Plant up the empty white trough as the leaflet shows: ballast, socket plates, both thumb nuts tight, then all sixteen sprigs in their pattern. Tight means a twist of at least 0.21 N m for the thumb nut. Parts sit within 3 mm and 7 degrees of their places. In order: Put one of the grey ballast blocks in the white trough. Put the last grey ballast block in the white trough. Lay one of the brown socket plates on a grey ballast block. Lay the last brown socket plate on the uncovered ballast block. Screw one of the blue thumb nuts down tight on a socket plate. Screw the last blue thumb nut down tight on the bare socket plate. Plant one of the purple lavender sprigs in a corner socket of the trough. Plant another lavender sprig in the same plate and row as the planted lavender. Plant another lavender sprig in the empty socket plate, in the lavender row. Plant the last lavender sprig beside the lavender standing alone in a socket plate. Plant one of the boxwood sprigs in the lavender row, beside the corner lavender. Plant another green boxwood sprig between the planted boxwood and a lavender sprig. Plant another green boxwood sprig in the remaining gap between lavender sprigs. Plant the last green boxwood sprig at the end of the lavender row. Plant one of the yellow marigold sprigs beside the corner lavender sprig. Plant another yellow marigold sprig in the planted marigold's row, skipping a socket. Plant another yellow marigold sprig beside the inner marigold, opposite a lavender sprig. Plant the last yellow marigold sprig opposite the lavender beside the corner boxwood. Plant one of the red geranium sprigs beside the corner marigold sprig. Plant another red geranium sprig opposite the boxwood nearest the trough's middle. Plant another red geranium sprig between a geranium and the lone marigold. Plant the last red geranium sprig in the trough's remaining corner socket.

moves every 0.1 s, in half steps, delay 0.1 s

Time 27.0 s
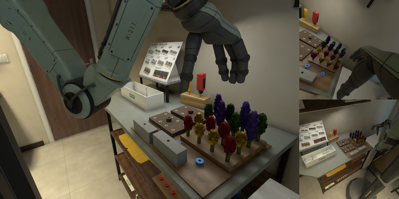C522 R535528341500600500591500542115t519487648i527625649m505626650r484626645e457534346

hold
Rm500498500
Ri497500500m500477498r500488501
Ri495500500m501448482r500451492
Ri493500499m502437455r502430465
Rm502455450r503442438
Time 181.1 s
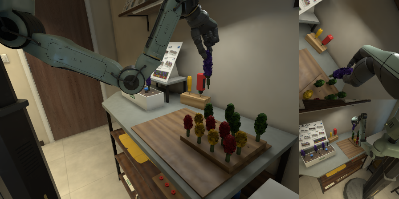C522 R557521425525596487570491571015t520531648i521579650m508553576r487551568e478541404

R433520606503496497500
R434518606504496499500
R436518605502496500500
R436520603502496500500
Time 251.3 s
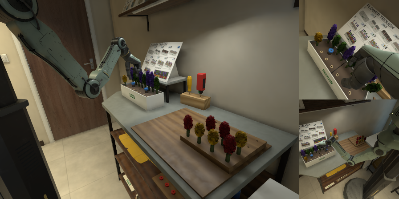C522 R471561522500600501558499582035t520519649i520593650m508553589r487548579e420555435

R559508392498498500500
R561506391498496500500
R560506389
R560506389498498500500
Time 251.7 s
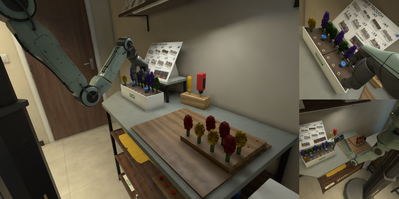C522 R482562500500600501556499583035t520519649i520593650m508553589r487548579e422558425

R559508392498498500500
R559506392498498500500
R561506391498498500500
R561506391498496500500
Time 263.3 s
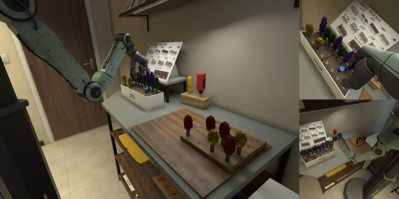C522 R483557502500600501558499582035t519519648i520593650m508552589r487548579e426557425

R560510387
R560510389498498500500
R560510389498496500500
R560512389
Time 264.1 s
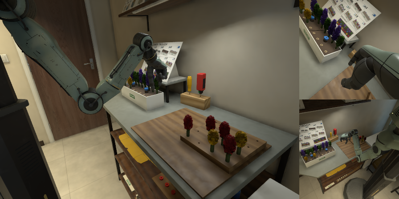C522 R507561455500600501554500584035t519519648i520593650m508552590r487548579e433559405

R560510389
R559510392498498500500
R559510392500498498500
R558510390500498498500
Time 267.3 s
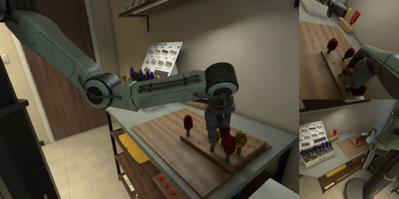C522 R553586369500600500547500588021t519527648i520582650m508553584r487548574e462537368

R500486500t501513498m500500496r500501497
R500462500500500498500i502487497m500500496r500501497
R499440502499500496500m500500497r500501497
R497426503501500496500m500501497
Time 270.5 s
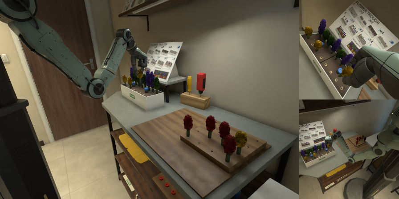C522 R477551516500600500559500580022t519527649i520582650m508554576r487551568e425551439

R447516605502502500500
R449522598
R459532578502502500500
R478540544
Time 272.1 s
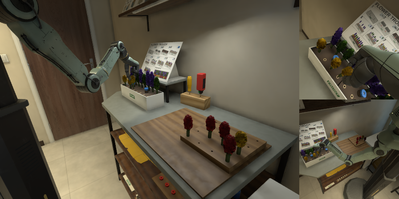C522 R463567543500600500561500579022t520527649i520582650m508554576r487552568e417549446

hold
R500500500
hold
R500502500
R500510500
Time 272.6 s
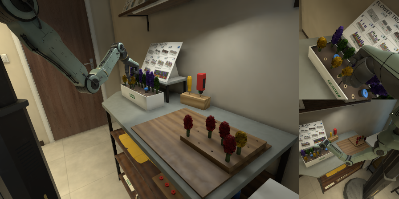C522 R463568543500600500561500579022t520527649i520582650m508554576r487552568e417549446

R500518500
R500518500
R500512500
hold
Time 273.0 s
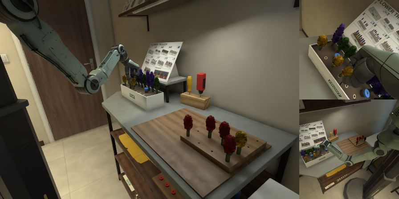C522 R463572543500600500561500579022t520527649i520582650m508554576r487552568e416550445

hold
Rt501510498i501490498
R500500500t500503499i500497499
R500498500t500499500i500501500
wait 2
R500494500t500499500i500501500
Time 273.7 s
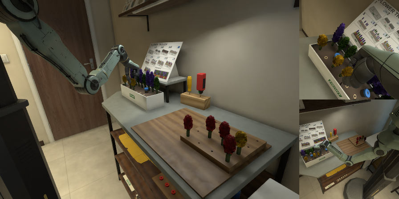C522 R463572543500600500561500579024t520525649i520584650m508554576r487552568e416550445

R500472500t500497500i500503500
R503448493t500493500i500508500m500499504r500499503
R518446461500498500500t500493500i500509500m500499508r500499506
R534458424498496499500t500496500i500506500m500498509r500499506
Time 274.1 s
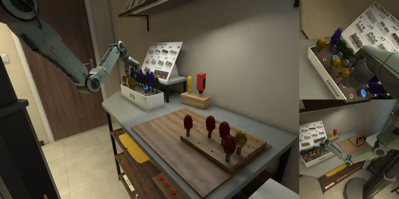C522 R464563540501600501561499580033t520520649i520591650m508553580r487551571e418549445

R544476399498496499500t500499500m499500507r500499506
R552490387498494499500m499500505r500499505
R553500383497494497500t500501500m500501504r500498505
R551504385497494497500
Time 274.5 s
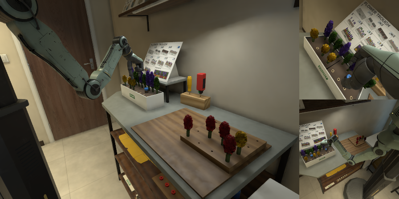C522 R474559519503600500558498582035t520518649i520593650m508552588r487549577e421554436

R551508385496494499500
R553508385496494499500
R555508382495494497500
R555508382495494497500
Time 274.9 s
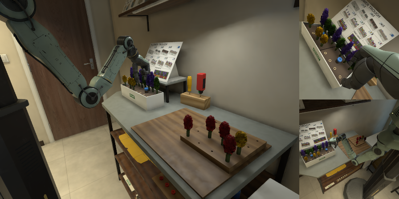C522 R487561490505600499553498585035t520519649i520593650m508553589r487548579e423560419

R555508386497494497500
R555508386497494497500
R558506388495496497500
R563508391496496499500
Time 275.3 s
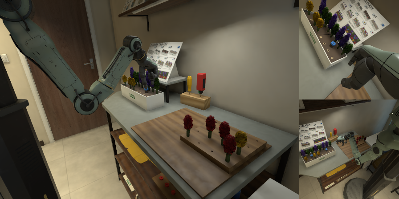C522 R497562468508600498550498587035t520519649i520593650m508553589r487548579e425561410

R565508392498494499500
R565506392497494497500
R568506396495494497500
R570506397495496497500
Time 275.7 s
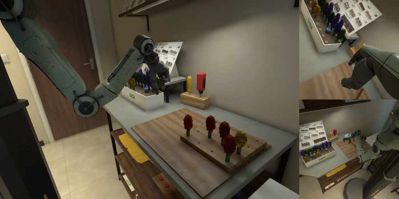C522 R514564440510599497545498589035t520519649i520593650m508553589r487548579e433560400

R570506397497496497500
R573506399497494497500
R577506400497494497500
R578506404497496495500
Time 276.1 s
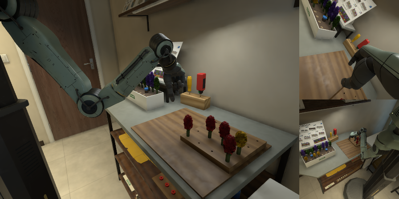C522 R531565417512599496541499591035t520519649i520593650m508553589r487548579e444555391

R578506406497496495500
R578504406497494497500
R580504405497494497500
R580506405497496495500
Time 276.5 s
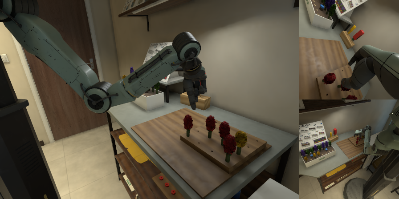C522 R546566398514599495537499593035t520519649i520593650m508553589r487548579e453548383

R574508413497496495500
R568508422497496495500
R560508432499496494500
R552510441
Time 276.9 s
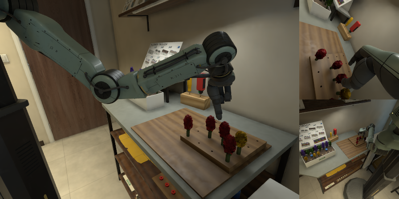C522 R564569377517598495533499594035t520519649i520593650m508553589r487548579e468532371

R547514446497498497500
R542516453
R536524461497498497500
R527526473
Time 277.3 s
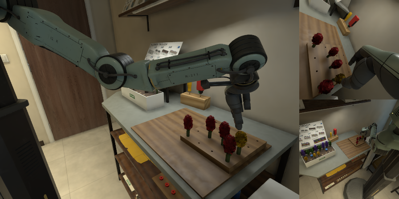C522 R572572367518598495532499595035t520519649i520593650m508553589r487548579e474522366

R514514489
hold
R499500502
hold
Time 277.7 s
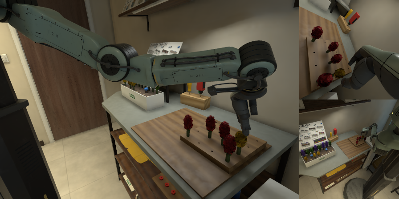C522 R575575364519598494531500595035t520519649i520593650m508553589r487548579e478516364

R498508500t500502500i500497500
R498524500t500505500i500495500
R498536500500498498500i500495500
R499540502t500504500i500495500
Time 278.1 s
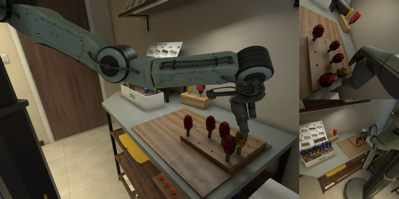C522 R575579364520598494531500595029t520523649i520589650m508553589r487548579e477516364

R498536500t500503500i500494500
R500526500t500503500i500494500
R500514500t499504500i500494500
Rt500504500i500497500
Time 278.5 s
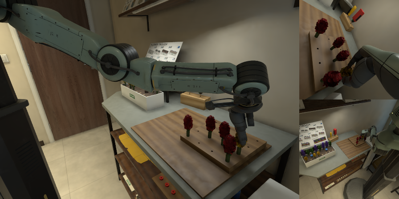C522 R575585364520598494530500595023t520526649i520583650m508553589r487548579e478515364

R498502500i500495499
Rt501507499i501491498m500500497r500501497
Rt501512497i502486496m500499496r500500496
Ri502487497
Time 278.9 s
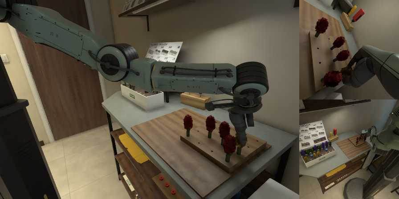C522 R575586364520598494530500595021t519527649i520582650m508553587r487549577e478515364

Rt501514497i502486497m500500496r500500497
R500490500i502487497m500500496r500500497
R500466500m500500496r500500497
R500440500m500500496r500501497
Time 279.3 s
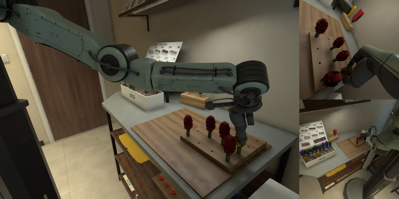C522 R575584364520598494530500595021t519527648i520581650m508552583r487548574e478515364

R499424502m500500496r500501497
R496412507500502500500
R491402514m500501497r500501497
R485398524500502502500
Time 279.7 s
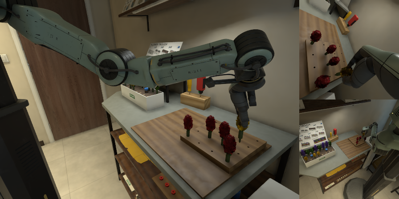C522 R574563366521598493531500595021t519527648i520581650m508552578r487550570e476519365

R476406538500504502500
R470420548500504502500t502514498m500501499r500502499
R463434560500506502500
R456448574500508502500
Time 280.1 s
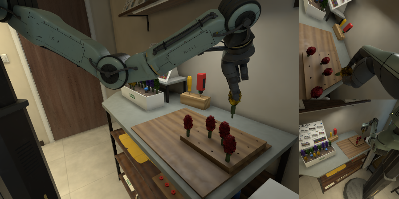C522 R567544376521598492535500594022t520527649i520581650m508554576r487552568e474524370

R448462586500508502500
R440478596500510502500
R434494606500510502500
R432506611500510502500
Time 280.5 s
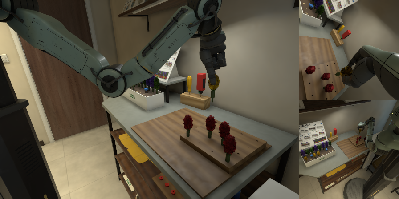C522 R554539397520598491542500591022t520527649i520581650m508554576r487552568e467535381

R430512611500510502500
R432514611500512502500
R432514611500512502500
R431514609500510502500
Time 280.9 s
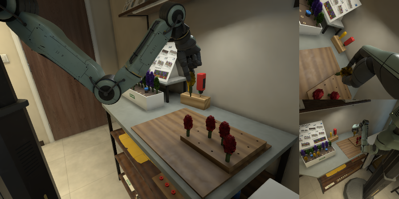C522 R539542421519598489550500586022t520527649i520581650m508554576r487552568e457545395

R431514609502510501500
R433512608502510501500
R433512608500510502500
R431514609500510500500
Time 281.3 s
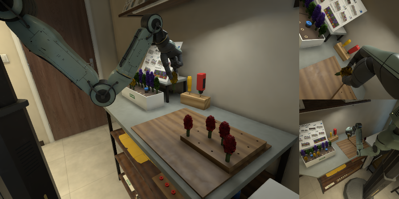C522 R523545446517598488557500582022t520527649i520581650m508554576r487552568e446552408

R431514609500510500500
R431514607500510502500
R433512606502510500500
R433514606502510500500
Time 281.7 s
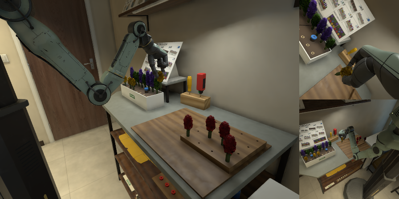C522 R508548470516598486564500577022t520527649i520581650m508554576r487552568e435554420

R433514606500510500500
R433518608500512500500
R433520608502512500500
R436526601502510500500
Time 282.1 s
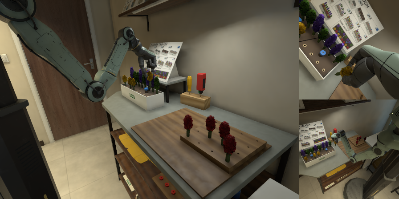C522 R493552494514598485571500570022t520527649i520581650m508554576r487552568e426554431

R441532590500508500500
R459540561
R481542531502502501500
R494528510
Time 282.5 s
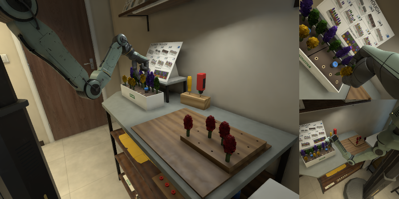C522 R484559509514598484574501567022t520527649i520581650m508554576r487552568e421553436

R500508500502500500500
R500500498
hold
R500502500
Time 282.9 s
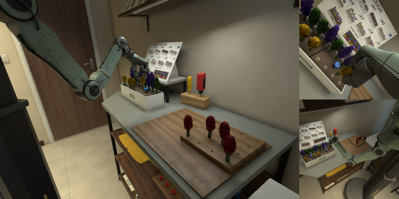C522 R483562509513598485574500567022t520527649i520581650m508554576r487552568e420554435

R502510500
R501518498
R500520498
R500518500
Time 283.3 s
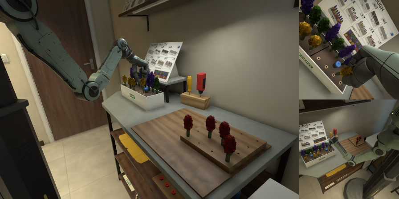C522 R484564509513598485574500567022t520527649i520581650m508554576r487552568e419555434

R500518500
R500518500
hold
R500502500
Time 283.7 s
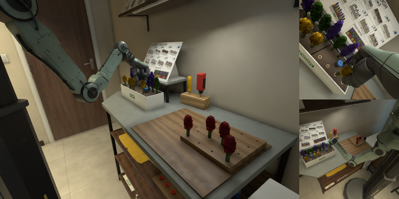C522 R484568509513598484574501567022t520527649i520581650m508554576r487552568e418556432

hold
hold
R500510500
R500518500
R500518500
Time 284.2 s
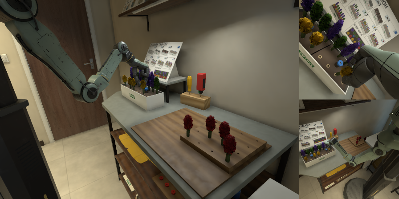C522 R484570509513598485574500567022t520527649i520581650m508554576r487552568e417557431

R500514500
Rt500514497
hold
hold
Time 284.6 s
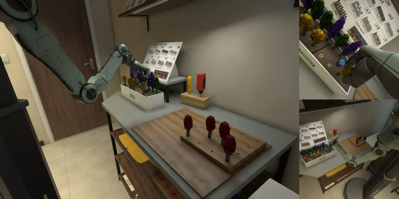C522 R484572509513598485574500567022t520527649i520581650m508554576r487552568e417557431

Rt500510498i501490498
R500500500t500503499i500497499
Rt501500500i500501500
Rt500499500
R500498500
R500494498t500499500i500501500
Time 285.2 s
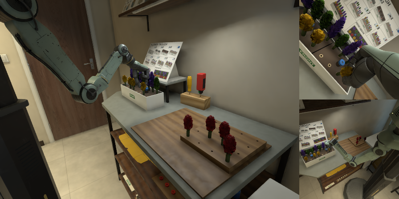C522 R484572509513598485574500567024t520526649i520583650m508554576r487552568e417557431

R500472500t500497500i500503500
R503450495t500493500i500508500m500499504r500498503
R516448465t500493500i500509500m500499507r500497507
R533458431503500503500t500497500m500500507r500497508
